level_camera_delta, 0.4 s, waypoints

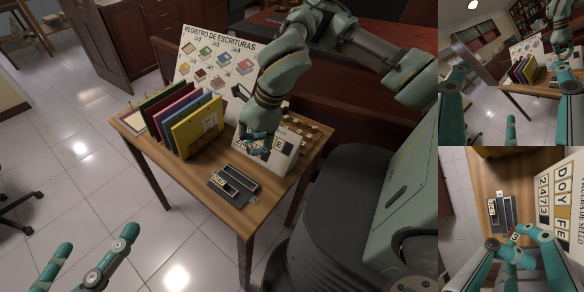R 43 415 379, -24 97 5, 96 23 17, 27, tips 0 28 102, 16 9 148, -16 10 148. L -206 237 97, 6 7 100, 100 3 -7, 142, tips 0 82 147, 71 -41 147, -71 -41 147. Camera 1411, -6 73 68, 100 8 0

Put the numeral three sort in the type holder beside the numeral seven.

R439576460473593483485t500500501i491499497m508499497 L500500500500500500500
